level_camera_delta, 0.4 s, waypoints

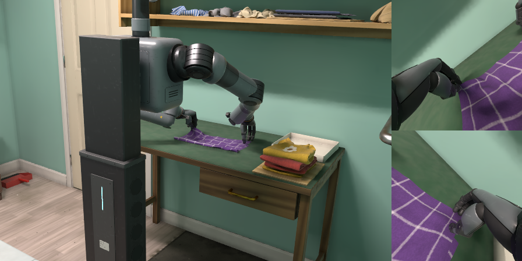R 276 620 1912, 2 100 5, 35 -5 94, 30, tips 16 24 123, 26 69 124, 6 71 124, -14 68 121. L 1 590 2013, 22 91 36, -49 42 -77, 0, tips 16 -48 120, 24 -56 124, 6 -57 124, -13 -51 121. Base. Camera 637, 1 29 96, 100 -3 0

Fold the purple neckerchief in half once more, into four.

R501505500500500500492t500499501i501501500m500499501r500502500 L501501501500500500500t505480490i499516493m500508496r500500500 B500500500
